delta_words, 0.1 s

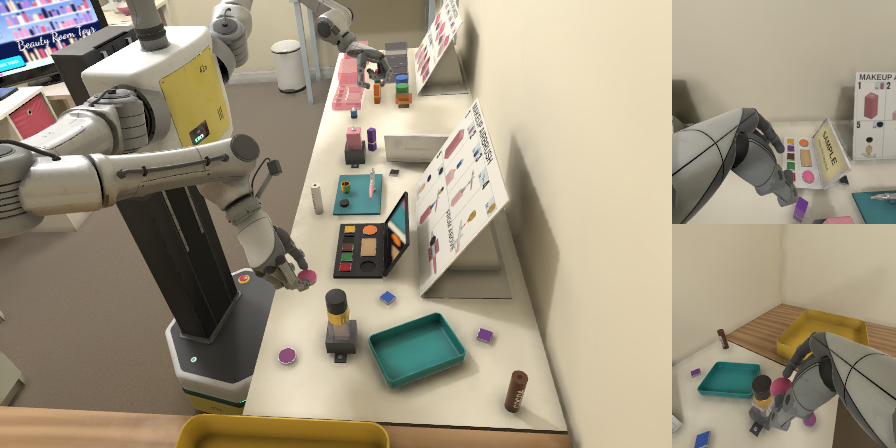R -116 594 577, 52 85 5, 10 0 -99, 15, tips 16 28 122, 18 72 124, 7 47 75, -11 44 66. L 61 579 1341, 7 82 -57, -99 0 -12, 16, tips 16 -28 122, 18 -73 123, 7 -47 80, -11 -44 71. Base. Camera 778, -7 64 77, 99 10 0

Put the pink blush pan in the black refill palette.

R right 23 down 14 away 50 ccw 2 tipright 1 close 3t500502500i499498499m500500501r500500500 L right 0 tipaway 0 open 1t500501500i500501500m500500500r500500499 B500500500
